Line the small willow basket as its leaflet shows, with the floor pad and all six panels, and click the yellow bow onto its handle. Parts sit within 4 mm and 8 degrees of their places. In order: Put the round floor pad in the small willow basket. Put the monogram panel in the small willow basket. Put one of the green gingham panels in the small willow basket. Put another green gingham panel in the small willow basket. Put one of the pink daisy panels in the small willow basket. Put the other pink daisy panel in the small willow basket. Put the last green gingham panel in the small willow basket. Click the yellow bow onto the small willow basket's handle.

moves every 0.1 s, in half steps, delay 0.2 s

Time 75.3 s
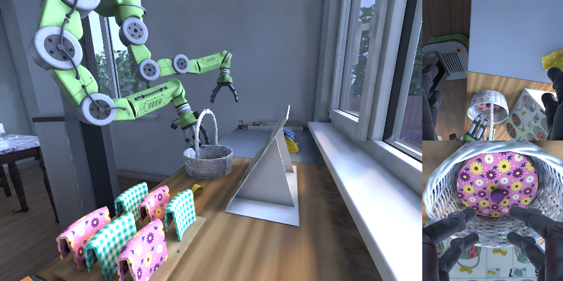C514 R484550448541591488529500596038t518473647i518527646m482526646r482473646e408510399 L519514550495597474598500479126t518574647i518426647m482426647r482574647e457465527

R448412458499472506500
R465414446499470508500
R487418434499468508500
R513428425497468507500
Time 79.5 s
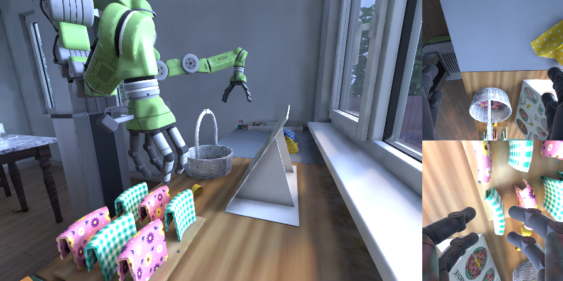C514 R466540344511599506421505561038t518473647i518527646m482526646r482473646e411490399 L540513535488597477588500453126t518574647i518426647m482426647r482574647e474465529

B493537438
B494531448
B495524460
B497515475
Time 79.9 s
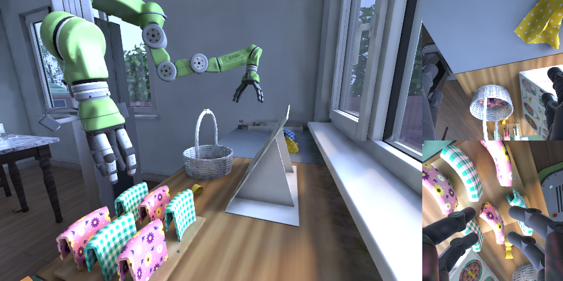C514 R444540348512599504434505575038t518473647i518527646m482526646r482473646e399490412 L552514522484597480578500437126t518574647i518426647m482426647r482574647e486465529

B499507489
hold
hold
hold
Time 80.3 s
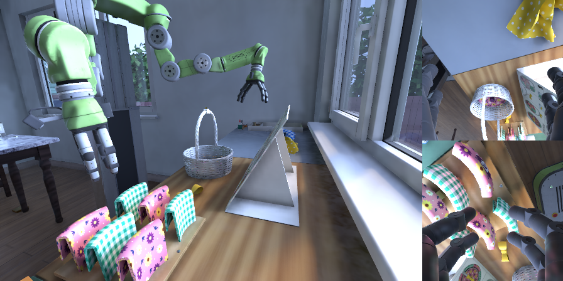C514 R438540350512599503437505578038t518473647i518527646m482526646r482473646e397490415 L554514519483597480575500434126t518574647i518426647m482426647r482574647e489465528

hold
hold
hold
hold
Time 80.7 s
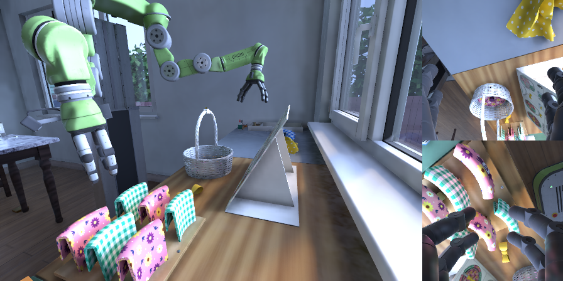C514 R438540349512599503437505578038t518473647i518527646m482526646r482473646e397490416 L554513518483597481575500434126t518574647i518426647m482426647r482574647e489465528

hold
hold
R494506493497492501500
R491512485497482503500
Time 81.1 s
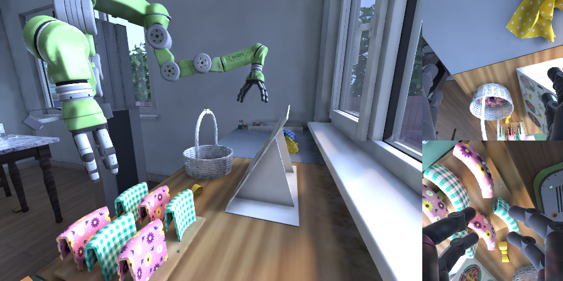C514 R438540349512599503437505578038t518473647i518527646m482526646r482473646e397490416 L554513518483597480575500434126t518574647i518426647m482426647r482574647e489465528

R490518478497474503500
R488522471494468504500
R486528468492466503500
R486528468492466503500
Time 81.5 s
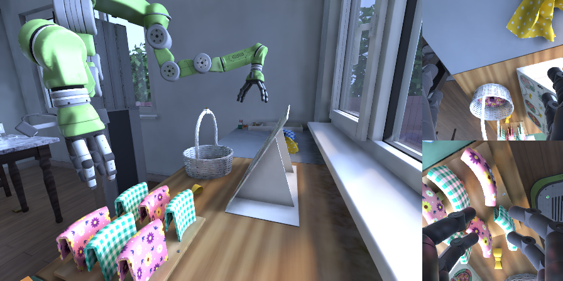C514 R437544345509600503424505565038t518473647i518527646m482526646r482473646e398490412 L554513519483597480575500434126t518574647i518426647m482426647r482574647e489465528

R487526470492466503500
R488522473492470503500
R489518480493476501500
R491512485494482499500
